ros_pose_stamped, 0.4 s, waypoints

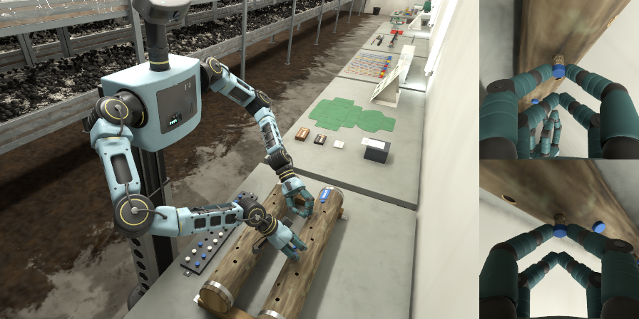R 600 -82 156, 60 35 -71, -67 71 -22, 10, tips 18 -12 130, 19 14 131, -19 4 130, -19 -7 130. L 564 102 140, 71 -47 -53, 70 34 63, 10, tips 19 12 131, 19 -13 131, -19 -5 130, -19 6 130. Base. Camera 720 -733 898, -38 74 -55, 88 47 3
right_pose: {position: {x: 0.6000, y: -0.0818, z: 0.1557}, orientation: {x: -0.379, y: 0.845, z: 0.039, w: 0.376}}
right_gripper: {position: 0.0098}
right_thumb: {thumb_x: 0.0184, thumb_y: -0.0119, thumb_z: 0.1305}
right_index: {index_x: 0.0186, index_y: 0.0141, index_z: 0.1305}
right_middle: {middle_x: -0.0186, middle_y: 0.0038, middle_z: 0.1303}
right_ring: {ring_x: -0.0186, ring_y: -0.0069, ring_z: 0.1304}
left_pose: {position: {x: 0.5642, y: 0.1023, z: 0.1401}, orientation: {x: 0.570, y: 0.663, z: 0.059, w: 0.482}}
left_gripper: {position: 0.0095}
left_thumb: {thumb_x: 0.0187, thumb_y: 0.0123, thumb_z: 0.1310}
left_index: {index_x: 0.0186, index_y: -0.0134, index_z: 0.1310}
left_middle: {middle_x: -0.0186, middle_y: -0.0053, middle_z: 0.1299}
left_ring: {ring_x: -0.0186, ring_y: 0.0058, ring_z: 0.1299}
base: {forward: 0.0000, left: 0.0000, turn_left: 0.000}

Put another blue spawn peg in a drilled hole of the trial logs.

right_pose: {position: {x: 0.6027, y: -0.0815, z: 0.1473}, orientation: {x: -0.380, y: 0.845, z: 0.039, w: 0.375}}
right_gripper: {position: 0.0000}
right_thumb: {thumb_x: 0.0184, thumb_y: -0.0024, thumb_z: 0.1265}
right_index: {index_x: 0.0186, index_y: -0.0024, index_z: 0.1229}
right_middle: {middle_x: -0.0186, middle_y: -0.0114, middle_z: 0.1216}
right_ring: {ring_x: -0.0186, ring_y: 0.0084, ring_z: 0.1225}
left_pose: {position: {x: 0.5705, y: 0.1021, z: 0.1340}, orientation: {x: 0.570, y: 0.663, z: 0.059, w: 0.481}}
left_gripper: {position: 0.0000}
left_thumb: {thumb_x: 0.0187, thumb_y: 0.0005, thumb_z: 0.1261}
left_index: {index_x: 0.0196, index_y: 0.0050, index_z: 0.1226}
left_middle: {middle_x: -0.0186, middle_y: 0.0097, middle_z: 0.1219}
left_ring: {ring_x: -0.0186, ring_y: -0.0092, ring_z: 0.1219}
